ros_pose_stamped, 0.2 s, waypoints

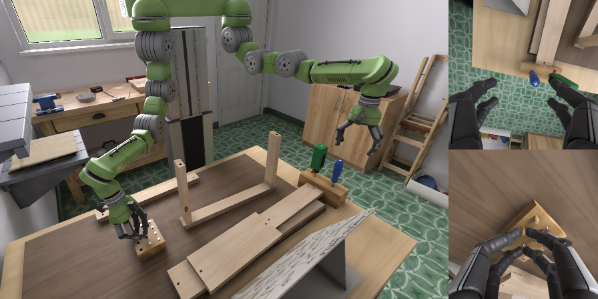R 435 -473 68, 19 20 -96, -71 70 0, 6, tips 18 -11 146, 18 12 146, -18 7 147, -18 -7 147. L 706 253 289, 0 0 -100, -98 -21 0, 89, tips 18 52 147, 18 -52 147, -18 -52 147, -18 52 147. Base. Camera 1023 -526 700, -71 48 -52, 57 82 -1
right_pose: {position: {x: 0.4355, y: -0.4731, z: 0.0683}, orientation: {x: -0.380, y: 0.914, z: 0.055, w: 0.127}}
right_gripper: {position: 0.0062}
right_thumb: {thumb_x: 0.0183, thumb_y: -0.0107, thumb_z: 0.1463}
right_index: {index_x: 0.0184, index_y: 0.0115, index_z: 0.1464}
right_middle: {middle_x: -0.0184, middle_y: 0.0065, middle_z: 0.1468}
right_ring: {ring_x: -0.0184, ring_y: -0.0074, ring_z: 0.1467}
left_pose: {position: {x: 0.7063, y: 0.2528, z: 0.2888}, orientation: {x: -0.776, y: 0.630, z: 0.000, w: 0.003}}
left_gripper: {position: 0.0885}
left_thumb: {thumb_x: 0.0184, thumb_y: 0.0524, thumb_z: 0.1469}
left_index: {index_x: 0.0184, index_y: -0.0521, index_z: 0.1467}
left_middle: {middle_x: -0.0184, middle_y: -0.0524, middle_z: 0.1468}
left_ring: {ring_x: -0.0184, ring_y: 0.0522, ring_z: 0.1467}
base: {forward: 0.0000, left: 0.0000, turn_left: 0.000}

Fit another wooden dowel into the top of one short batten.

right_pose: {position: {x: 0.4356, y: -0.4732, z: 0.0684}, orientation: {x: -0.380, y: 0.914, z: 0.055, w: 0.127}}
right_gripper: {position: 0.0000}
right_thumb: {thumb_x: 0.0183, thumb_y: -0.0049, thumb_z: 0.1444}
right_index: {index_x: 0.0184, index_y: 0.0036, index_z: 0.1434}
right_middle: {middle_x: -0.0184, middle_y: 0.0019, middle_z: 0.1438}
right_ring: {ring_x: -0.0184, ring_y: -0.0023, ring_z: 0.1437}
left_pose: {position: {x: 0.7062, y: 0.2529, z: 0.2889}, orientation: {x: -0.776, y: 0.630, z: 0.000, w: 0.003}}
left_gripper: {position: 0.0890}
left_thumb: {thumb_x: 0.0184, thumb_y: 0.0526, thumb_z: 0.1469}
left_index: {index_x: 0.0184, index_y: -0.0525, index_z: 0.1467}
left_middle: {middle_x: -0.0184, middle_y: -0.0520, middle_z: 0.1466}
left_ring: {ring_x: -0.0184, ring_y: 0.0525, ring_z: 0.1467}
base: {forward: 0.0000, left: 0.0001, turn_left: 0.000}
